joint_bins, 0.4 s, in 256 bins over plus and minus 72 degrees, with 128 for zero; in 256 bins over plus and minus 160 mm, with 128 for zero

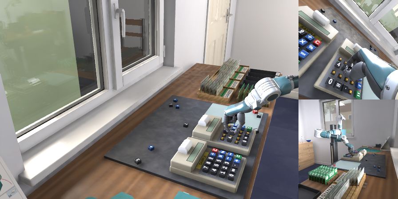R joints 78 101 -94 137 51 -51 51, 382 -316 831, 0 0 -100, 100 0 0, 7, tips 15 31 124, 16 60 125, 7 45 63, -10 42 56, -22 42 51. Torso joints 590. Base. Camera 224 684 1413, 43 -80 -42, -88 -47 -1

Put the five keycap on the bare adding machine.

128 128 127 128 127 128 130 0 128 128 128 128 128 128 128 128 128 128 128 128 128 128 128 128 128 128 128
